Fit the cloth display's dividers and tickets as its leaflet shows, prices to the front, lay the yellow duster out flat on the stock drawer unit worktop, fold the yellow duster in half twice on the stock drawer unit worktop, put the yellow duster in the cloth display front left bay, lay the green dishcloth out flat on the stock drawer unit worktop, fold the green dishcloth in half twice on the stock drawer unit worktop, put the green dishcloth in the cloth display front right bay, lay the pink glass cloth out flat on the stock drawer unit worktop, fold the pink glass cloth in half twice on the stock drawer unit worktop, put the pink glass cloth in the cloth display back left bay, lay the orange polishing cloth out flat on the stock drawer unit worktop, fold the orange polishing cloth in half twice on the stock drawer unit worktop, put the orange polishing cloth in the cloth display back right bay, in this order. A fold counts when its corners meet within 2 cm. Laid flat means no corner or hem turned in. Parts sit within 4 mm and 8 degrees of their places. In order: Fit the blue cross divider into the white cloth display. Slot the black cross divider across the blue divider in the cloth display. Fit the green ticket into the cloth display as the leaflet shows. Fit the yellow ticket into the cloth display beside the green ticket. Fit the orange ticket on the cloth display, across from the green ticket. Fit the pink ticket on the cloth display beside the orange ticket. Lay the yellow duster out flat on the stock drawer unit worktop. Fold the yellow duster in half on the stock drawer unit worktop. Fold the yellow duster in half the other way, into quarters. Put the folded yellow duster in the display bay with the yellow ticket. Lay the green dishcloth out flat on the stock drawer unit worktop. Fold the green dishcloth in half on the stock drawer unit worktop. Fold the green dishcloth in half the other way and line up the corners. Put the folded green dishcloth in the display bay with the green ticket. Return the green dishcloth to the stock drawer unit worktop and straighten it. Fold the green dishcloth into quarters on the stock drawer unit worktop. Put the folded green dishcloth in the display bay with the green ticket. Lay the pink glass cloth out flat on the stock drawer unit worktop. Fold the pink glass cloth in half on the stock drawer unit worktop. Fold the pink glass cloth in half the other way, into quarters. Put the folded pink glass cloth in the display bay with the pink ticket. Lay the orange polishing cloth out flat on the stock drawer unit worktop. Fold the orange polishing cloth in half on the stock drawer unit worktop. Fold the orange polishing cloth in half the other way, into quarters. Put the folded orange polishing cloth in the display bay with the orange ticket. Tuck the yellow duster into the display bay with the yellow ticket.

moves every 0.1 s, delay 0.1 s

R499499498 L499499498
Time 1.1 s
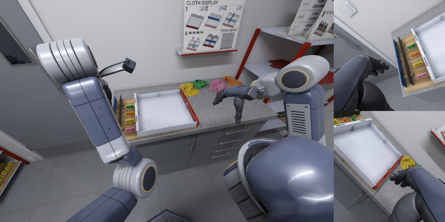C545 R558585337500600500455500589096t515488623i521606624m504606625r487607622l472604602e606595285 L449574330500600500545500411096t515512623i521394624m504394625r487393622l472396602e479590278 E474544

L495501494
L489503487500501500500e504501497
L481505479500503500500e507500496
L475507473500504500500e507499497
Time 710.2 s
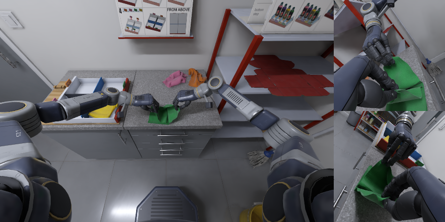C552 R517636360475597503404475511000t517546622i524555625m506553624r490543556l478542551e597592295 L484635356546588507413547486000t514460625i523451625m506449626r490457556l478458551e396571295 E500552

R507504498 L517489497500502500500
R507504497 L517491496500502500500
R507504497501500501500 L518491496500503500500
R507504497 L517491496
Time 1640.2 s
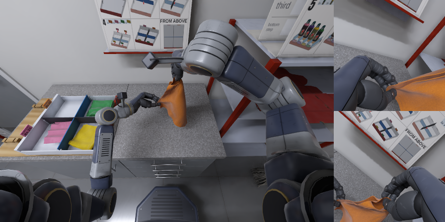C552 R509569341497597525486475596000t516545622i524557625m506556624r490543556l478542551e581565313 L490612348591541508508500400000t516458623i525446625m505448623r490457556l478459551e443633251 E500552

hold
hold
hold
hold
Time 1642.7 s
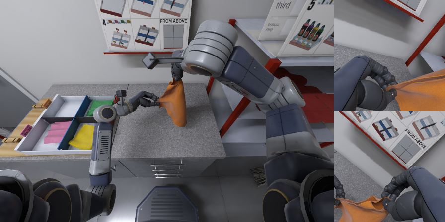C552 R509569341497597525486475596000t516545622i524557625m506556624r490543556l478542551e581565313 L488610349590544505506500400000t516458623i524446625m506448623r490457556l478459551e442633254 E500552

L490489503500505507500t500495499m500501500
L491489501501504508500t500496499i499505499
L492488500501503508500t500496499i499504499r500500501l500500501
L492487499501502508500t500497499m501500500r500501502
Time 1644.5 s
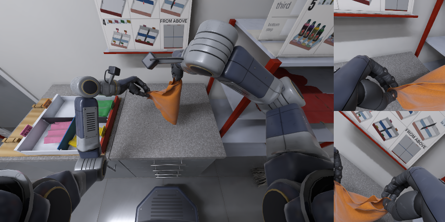C552 R509569341497597525486475596000t516545622i524557625m506556624r490543556l478542551e581565313 L478598350571571497493503400000t515460624i524447625m507447624r490459562l478461556e431623276 E500552

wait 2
R501502498500500501500t502515494e505501498 L499497499501500501500t500493498i499504498m499502499
R503507498499500502500t502514494i498490496m500492497e511503496 L499494498501500502500t501486495i498508497m499505497r500500498l501499499
R506512499498499504500e518506491 L498490497501500504500t502481492i497510496m499508496r500500497l501499498e494494510
R508517499498498505500e521513488 L498486497502500506500
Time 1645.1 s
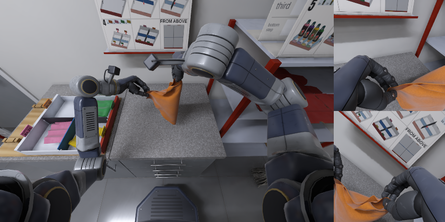C552 R510570341495597524487476596000t516545622i524557625m506556624r490543556l478542551e585565311 L477595350569572498493504400000t515459624i524447625m506448624r490459561l479460556e429621279 E500552

R509519498498498506500e520521486 L497484497502500507500r500500497l500500498
R510521498497499506500 L497485497502501507500l500500498
R510519498497499506500 L497484497502501507500r500499497l500499498
R509519498497498506500 L497485497502500507500l500499498
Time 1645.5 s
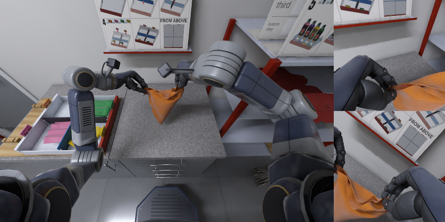C552 R513579341486597519487479597000t516545622i524557625m506556624r490543556l478542551e593576305 L475590349561579500492506401000t515459623i523447625m506449624r490459558l479460553e426617285 E500552

R506519499497498507500 L499485497502500507500
R502520499497498508500 L501485497502500506500r499499499l500499499
R500520499497498509500 L503485497502500506500
R499520499497499510500 L504486497502500507500
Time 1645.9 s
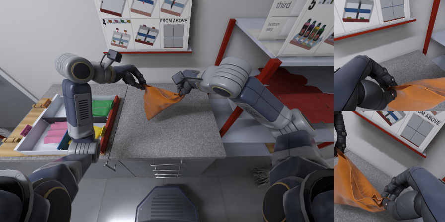C552 R515588340474596514486482597000t516545622i524557625m506556624r490543556l478542551e597589296 L475584348553585502491508401000t515459623i523447625m506449624r490457556l478458551e425611291 E500552

R498520500497499510500 L504486497502500507500
R498520500497498510500 L504486497502500506500
R498519500497498510500 L504486497502501506500e496483512
R497518500497498511500 L505487497502500506500e494483511
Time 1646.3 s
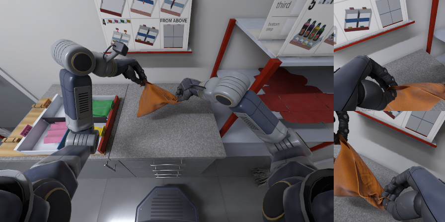C552 R514596340461592509486484598000t516545622i524557625m506556624r490543556l478542551e598599289 L476579348545589504491509401000t515459623i523447625m506449624r490457556l478458551e424605296 E500552

R495516500497498511500 L505489496502500505500e494484509
R493515500497499510500 L507491496502500504500e495485508
R493514500497499510500 L507491497502499504500t502482493e495485508
R493514500497499510500 L508491497503499504500e496484509
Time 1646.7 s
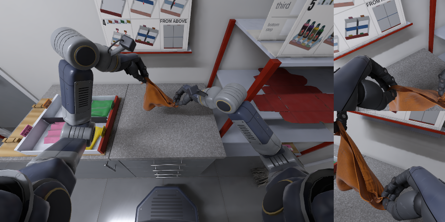C552 R510604341445584503486487598000t516545622i524557625m506556625r490543556l478542551e596612276 L479574347537593507490512401000t515459623i523447625m506449624r490457556l478458551e421597301 E500552

R495512500498499509500 L507492497502500504500e496486507
R496509499499499506500 L505493497501500502500e496488505
R498505499499499503500 L502495498501500501500e496492502
R499503499
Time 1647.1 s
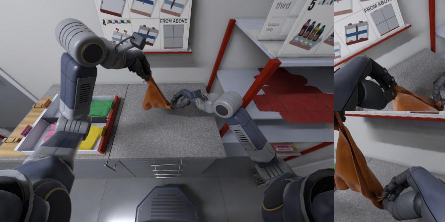C552 R508608341436577500485488598000t516545622i524557625m506556625r490543556l478542551e593616271 L482572346532594509490513401000t515458624i523447625m506449624r490457556l478458551e419591304 E500552

hold
hold
hold
hold
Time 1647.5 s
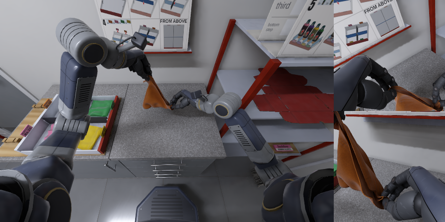C552 R508609341435576499485488598000t516545622i524557625m506556625r490543556l478542551e593617270 L482572346532594510489514402000t515458624i523447625m506449624r490457556l478458551e419591304 E500552

R503502498500500501500t501513494m500493496
R506503498499500503500t500508497i498493498m500496498r500499502l500499501
R510504497498500504500t499491501i499504500m500506500r500497506l501499503
R512504496498499505500t499489502i500502500m500504501r500498506l501498507
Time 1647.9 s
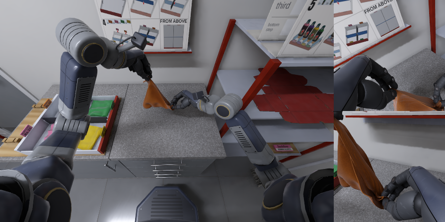C552 R509609341433574499485488598000t516545622i524557625m506556625r490543556l478542551e593618268 L482572346532594510489514402000t515458624i523447625m506449624r490457556l478458551e419591304 E500552

R513505495498499506500t499480502i500511500m500513501r500499505l500498504
R513504495498499506500t500491501i500504500m500504500l500499502
R512505496498499506500t500489500i500510500m500509500r500500502l500500502
R511506496499499507500t500498500i500502500m500502500r500500502
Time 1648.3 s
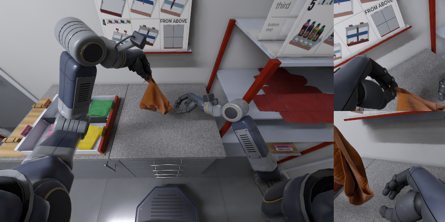C552 R515611339426567495485491598022t515529624i524565625m506565625r490541563l478539557e591622258 L481571346532594510490514402000t515458624i523448625m506449624r490457556l478458551e419591304 E500552

R511507496499499507500t500491500i500509500m500508500r500500502
R511507495498500507500t500497500i500502500m500503500r500500502l500500501
R511507495498499507500t500494500i500506500m500506500
R511508496499499507500t500497500i500503500m500503500
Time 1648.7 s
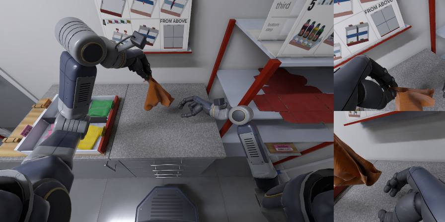C552 R519614338419558493486491599035t515522624i524572626m506572625r490541565l478540559e586626250 L481571346532594510489514402000t515458624i523448625m506449624r490457556l478458551e419591304 E500552

R511508496499499507500t500496500i500504500m500504500l501499501
R510507496498499507500t500497500
R508505496499499505500i500502500m500502500
R506503497500500504500
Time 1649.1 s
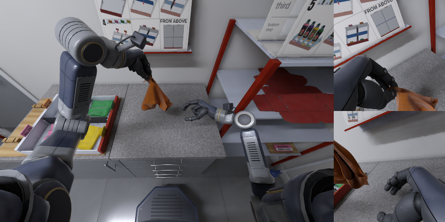C552 R523617337414550491485492599043t515518624i524576626m506576625r490541566l479539560e582628246 L481571346532594510489514402000t515458624i523448625m506449624r490457556l478458551e419591304 E500552

hold
hold
hold
hold
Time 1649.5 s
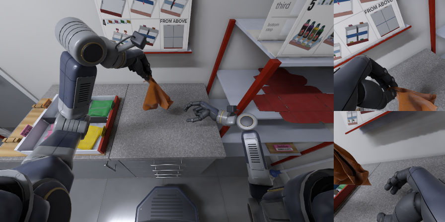C552 R525618336412547491485491599045t515517624i524577626m506577625r490541566l479539560e580629244 L481571346532594510489514402000t515458624i523448625m506449624r490457556l478458551e419591304 E500552

hold
hold
hold
hold
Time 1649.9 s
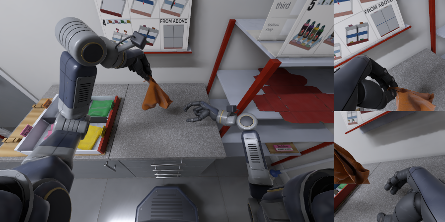C552 R525618336412547491485491599045t515517624i524577626m506577625r490541566l479539560e580629244 L481571346532594510489514402000t515458624i523448625m506449624r490457556l478458551e419591304 E500552

hold
hold
hold
hold
